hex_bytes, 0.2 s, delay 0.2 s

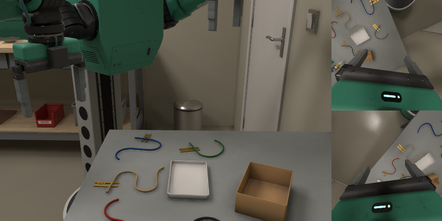R -221 209 589, 0 100 0, 68 0 74, 106. L 158 88 862, 0 100 0, 66 0 75, 110. Camera 444, 0 36 93, 100 1 0

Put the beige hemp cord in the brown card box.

7C588591D8117EE9AA3A7800800800800800800000
